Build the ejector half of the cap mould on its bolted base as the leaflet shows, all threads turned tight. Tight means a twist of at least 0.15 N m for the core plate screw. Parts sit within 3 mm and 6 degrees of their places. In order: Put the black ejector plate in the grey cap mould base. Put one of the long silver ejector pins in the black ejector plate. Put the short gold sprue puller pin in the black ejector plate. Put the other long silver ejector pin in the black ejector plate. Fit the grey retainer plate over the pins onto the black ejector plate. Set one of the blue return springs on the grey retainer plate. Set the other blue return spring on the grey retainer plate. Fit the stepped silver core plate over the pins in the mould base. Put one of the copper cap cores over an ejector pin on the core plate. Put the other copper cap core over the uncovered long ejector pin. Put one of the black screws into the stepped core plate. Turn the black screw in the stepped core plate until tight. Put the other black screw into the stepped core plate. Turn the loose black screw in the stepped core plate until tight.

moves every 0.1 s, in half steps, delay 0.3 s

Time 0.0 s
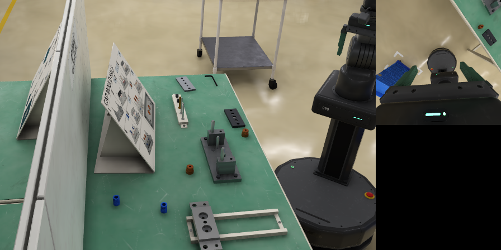C534 R639643556500600500414500551110e679566637

hold
B502501498
B506505492
B513511484
R501500497 B520516475
B527521467
B533525460
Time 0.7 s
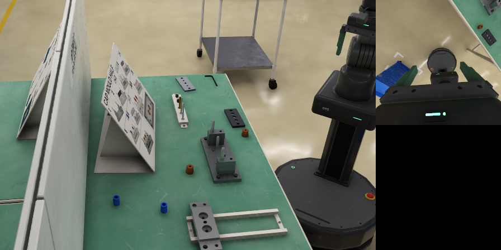C534 R638643556500600500414500551110e679566636

B538529453
B543533447
B548536441
B552538437
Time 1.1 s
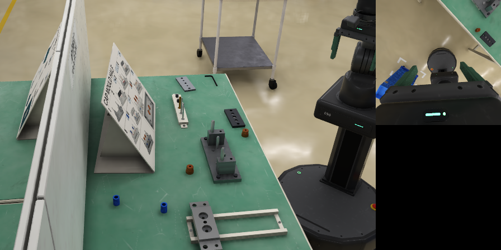C534 R629643545500600500420500561110e679566623

B555540434
B557541431
B558542429
B558542429
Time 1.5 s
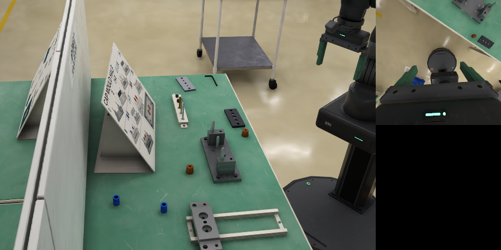C534 R613643531500600500432500574110e676566600

B558542430
B556541432
B554539434
B551537438
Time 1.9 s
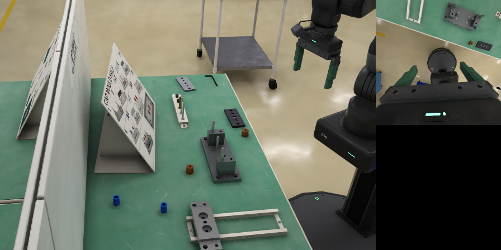C534 R591643519500600500449500586110e667566574

B547535442
B542532448
B537529454
B532525461
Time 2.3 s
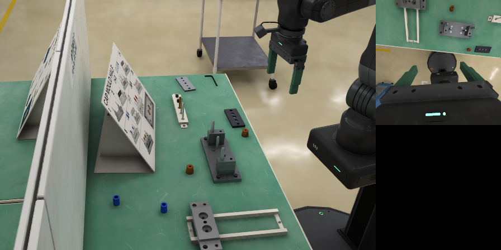C534 R571643513500600500465500594110e653566551

B526520468
B519515476
B512510484
B506504493
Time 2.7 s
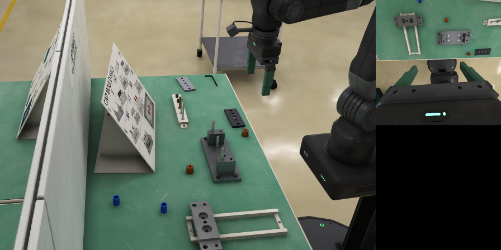C534 R552643510500600500479500598110e641566536

hold
hold
hold
hold
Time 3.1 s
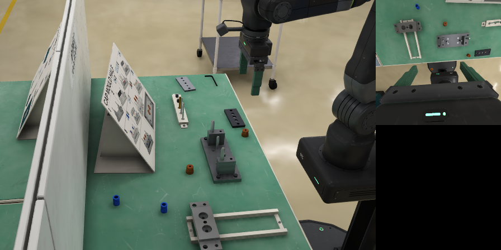C534 R548643510500600500483500599110e636566531

R501498513500506500500
R503500527500514500460
R506522548500522500460
R506548563500530500460
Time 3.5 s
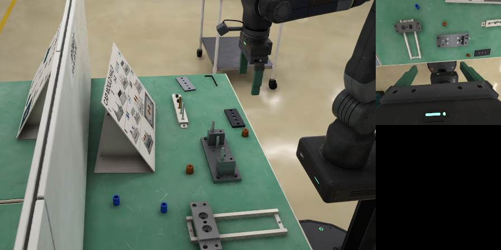C534 R548643510500600500483500599110e636566531

R506562572500536500500
R505566575500538500468
R506568576500538500500
R508568576503536501500
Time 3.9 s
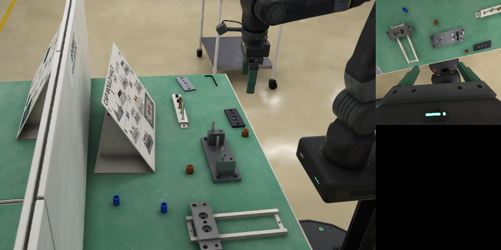C534 R549648519500600500498500600100e637566532

R508568576503536501500
R507568574503536501500
R506568576500538500500
R506568576500538500500
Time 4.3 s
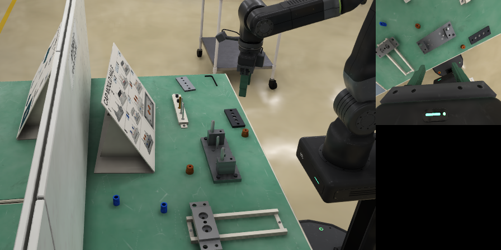C534 R550662535500600499526501597068e635567532

R507568574502536499500
R507568574503536501500
R507568574503538501500
R506568576501538502500
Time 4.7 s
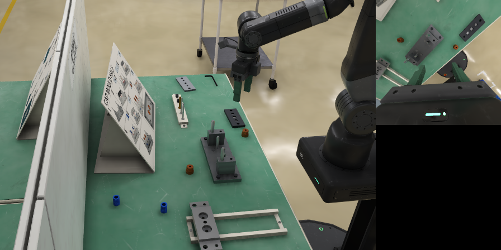C534 R551679553500600499554501584068e626567533

R505568575500536500500
R507568574502536499500
R507566574502536499500
R507566574503536501500
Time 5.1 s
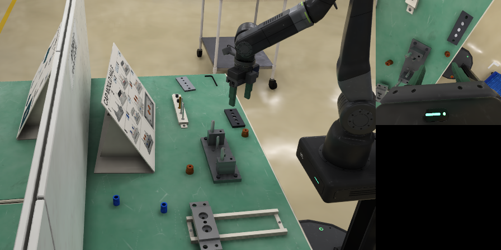C534 R553692567500600499573501568068e614570538

R506568576503538501500
R506568572502536499500
R504564562500532500500
R504558549501524502500
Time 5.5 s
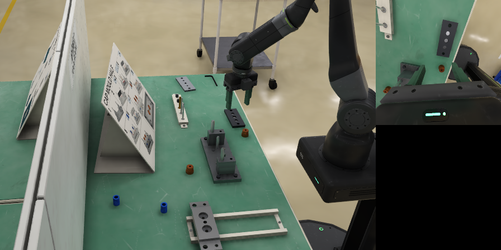C534 R554708585500600500590500543068e600575548

R505544531503516501500
R503530516503508501500
R501514506
hold
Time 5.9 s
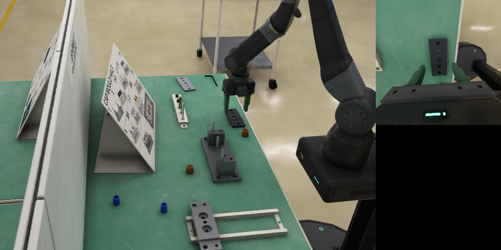C534 R555722598500600499597500523068e588583561

R502498499500500500500
hold
hold
hold
hold
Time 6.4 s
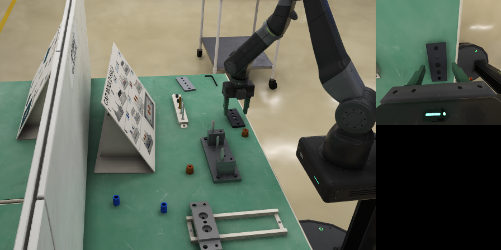C534 R555725599500600500598500521068e585586563

hold
hold
R501498497
hold
R503498497
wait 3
R501506497
R500514496
R500518496
R501516497
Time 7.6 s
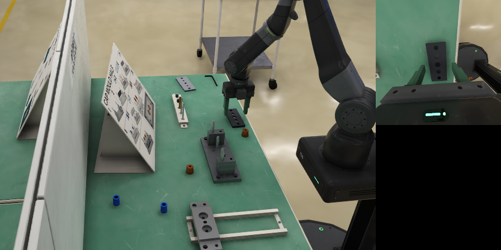C534 R555725599500600500598500521068e586586563

R502514499
R502512499
hold
R503502497
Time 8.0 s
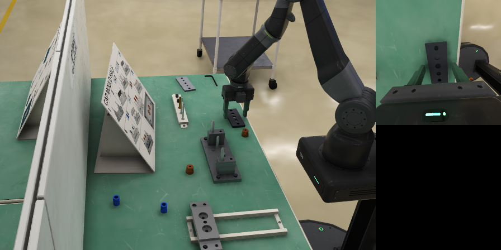C534 R555728599500600500598500521068e583588564

R501500497500500500460
R502498499500500500460
R502498499500500500460
hold
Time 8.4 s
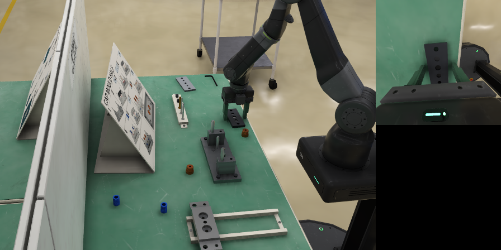C534 R555730599500600500598500521068e582589565

R501498497500500500460
R502498499500500500490
R502498499500500500490
R502498499500500500490
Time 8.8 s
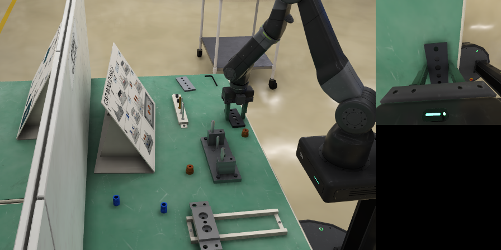C534 R555730599500600500598500521050e582589565

hold
hold
R501498497
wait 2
R500480496
R499460487
R491440460503502501500
R483430433
R478430411500502500500
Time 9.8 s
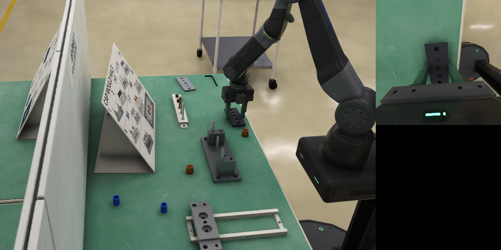C534 R555728598500600499598500521050e582588565

R476438403
R475444401498502501500
R475444401
R475444400500502500500
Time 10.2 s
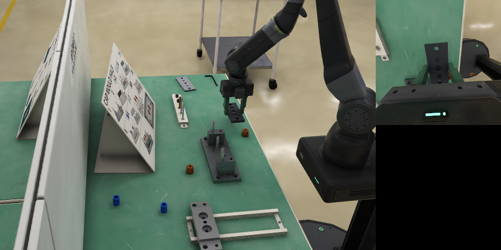C534 R551714583500600500598500519050e591580552

R472446399
R473458396498502501500
R472470394498502501500
R470488395498502501500
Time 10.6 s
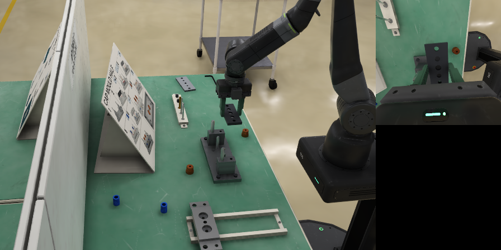C534 R545703562500600501598500518050e599574539

R474510402498502501500
R483544438
R493568475
R500562496
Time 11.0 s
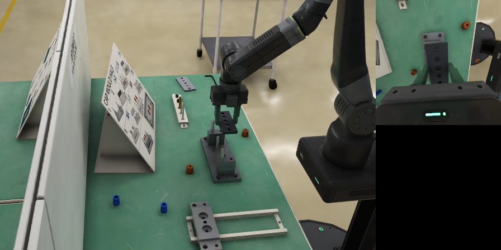C534 R539699540500600500599500517050e603573531

R503540501
R503516501
hold
hold
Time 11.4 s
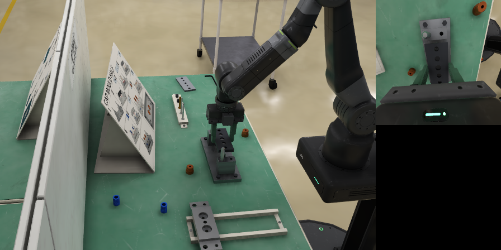C534 R537711535500600500599500516050e593577526

hold
hold
R501498502
hold
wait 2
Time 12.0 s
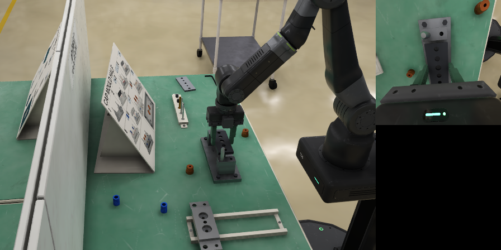C534 R537713535500600500599500516050e590578526

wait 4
R501498497
R501500497
R500504500
R502506499
R502508499
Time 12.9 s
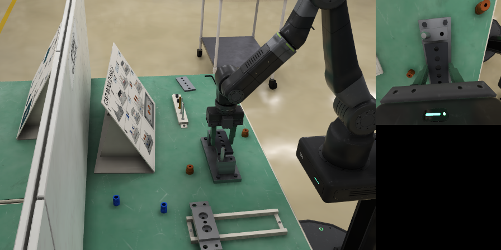C534 R537713535500600500599500516050e590579526

R503508501
R503508501
R502508499
R502506499
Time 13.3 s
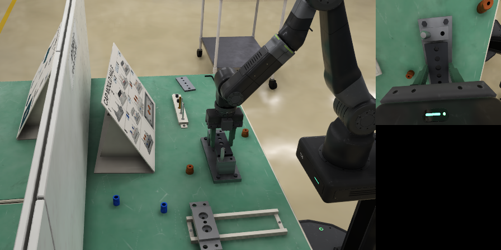C534 R537715535500600500599500516050e588580526

R502506499
R503506501
R503508501
R502508499
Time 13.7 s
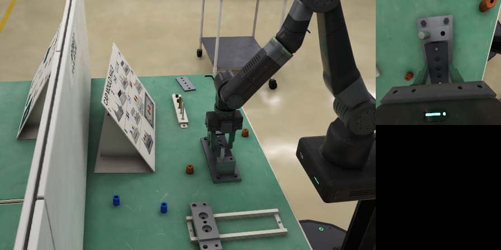C534 R537718535500600500599500516050e586581525

R502506499
R502506499
R502506499
R503506501
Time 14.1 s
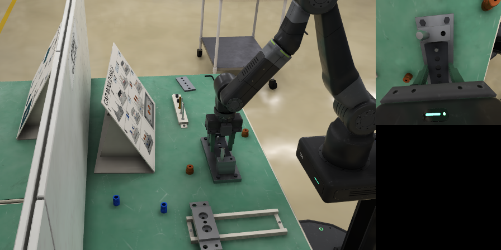C534 R537720535500600500599500516050e584582525

R503508501
R502508499
R502506499
R502506499
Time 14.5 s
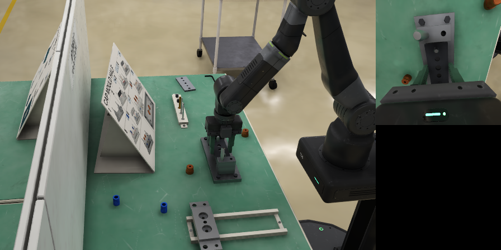C534 R537722535500600500599500516050e583583525

R502506499
R502508499
hold
R503500501
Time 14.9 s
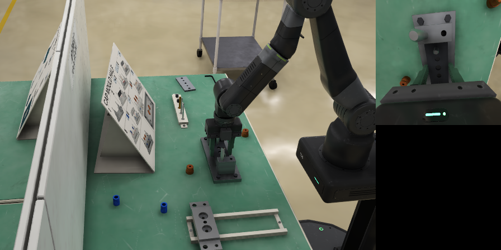C534 R537725535500600500599500516050e581584525

R502496499
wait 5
R503498501500500500510
hold
hold
hold
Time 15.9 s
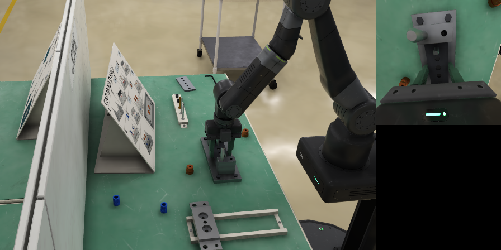C534 R537726535500600500599500516050e580585524

R502500499
hold
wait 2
R501482502
R499462503500500500464
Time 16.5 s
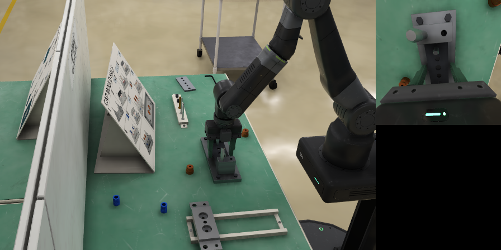C534 R537726535500600500599500516060e579585524

R493438514
R486422528
R478416543
R471422557
R461440570
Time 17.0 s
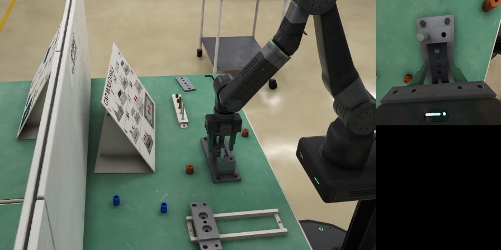C534 R536718536500600500599500516060e585581526

R455462580
R453482587
R451496590
R451504590
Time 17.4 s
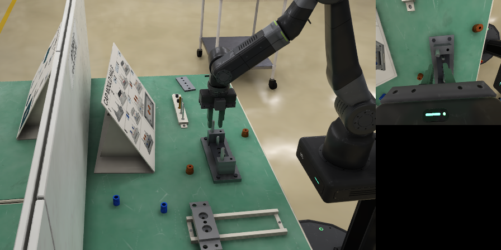C534 R530702547500600499599500516024e593577532

R451506590
R452506589
R453506587
R458510578
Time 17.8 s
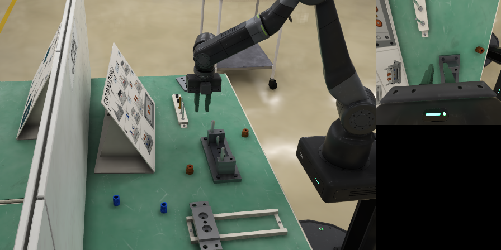C534 R519701566500600499599500516024e585582541

R467516563
R479518540
R489518520503502501500
R497510508
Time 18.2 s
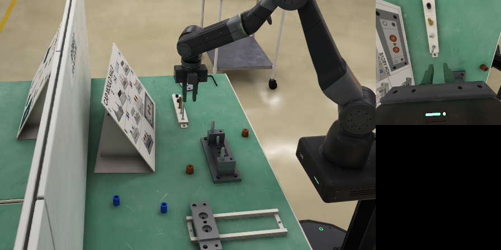C534 R509703585500600499599500516024e575589550

hold
hold
hold
hold
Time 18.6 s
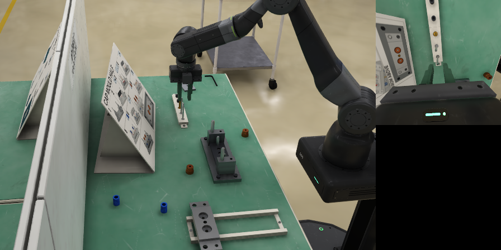C534 R506706591500600500599500516024e571593554

hold
R503498497
hold
hold
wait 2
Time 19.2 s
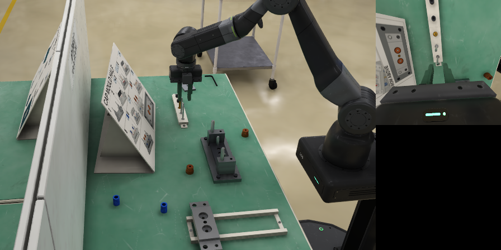C534 R506706591500600500599500516024e571593554

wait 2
R500508496
R498522495
R498532496
R500532500
R502526499
R504516498
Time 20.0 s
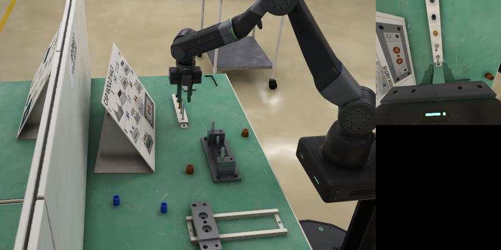C534 R505709590500600500599500516024e570594554

hold
R502500499
R502498499500498500476
hold
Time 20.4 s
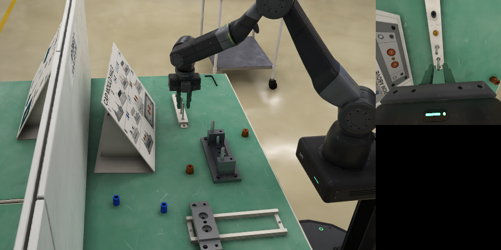C534 R505715590500600500599500516024e567597555

R502498499500500500500
hold
hold
hold
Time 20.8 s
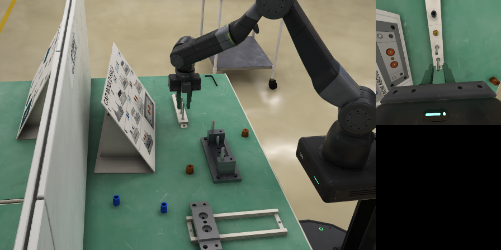C534 R505715590500600500599500516024e567597555

hold
hold
R502480495
R503462488
R512450459
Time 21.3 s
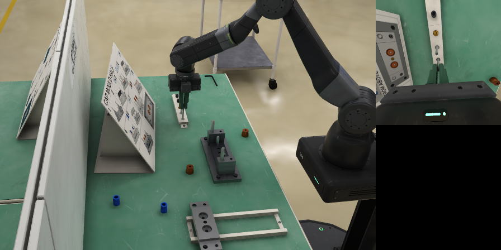C534 R505715591500600500599500516005e567597555

R523452428
R530460405
R536472399
R542478398
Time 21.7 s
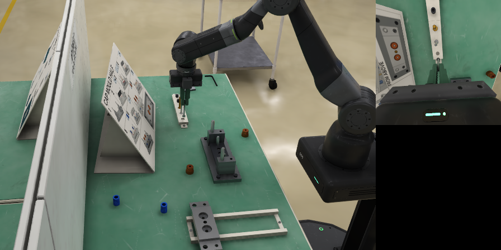C534 R507708585500600500599500516005e571593552

R547478400
R552478402
R556478405
R561480407
